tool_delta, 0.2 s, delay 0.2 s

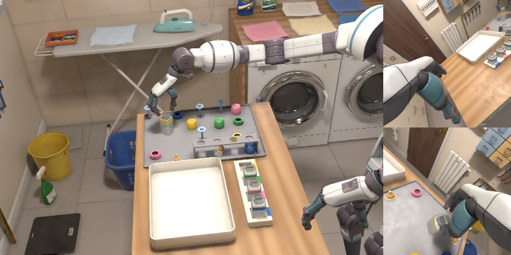R -196 1133 1653, 0 100 0, -94 0 -33, 49, tips 21 24 153, 34 93 155, 9 93 155. L 323 916 771, 0 100 -1, 99 0 -13, 119, tips 21 14 152, 30 -130 154, 6 -130 154. Base. Camera 1268, -4 60 80, 100 6 0

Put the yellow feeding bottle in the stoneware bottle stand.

R500499526500500500501t500500500i500500500m500500500 L500500500 B500500500
